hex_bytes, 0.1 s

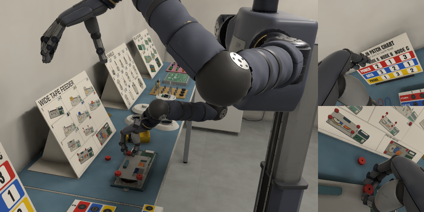R -62 650 1238, 0 100 0, -84 0 55, 14, tips 16 32 124, 24 61 125, 6 61 125, -10 40 61, -21 39 56. L -168 196 801, 0 100 0, 99 0 10, 96, tips 15 12 123, 21 -106 124, 4 -106 125, -13 -107 122, -28 -104 102. Base. Camera 699, 3 35 94, 100 -7 0

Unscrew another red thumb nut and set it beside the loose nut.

8008008007FB7ED58BFFC8008187F28008008008008008008008007F4800800800800800800800800800000800800800800800800800800800800800800800800800800800800
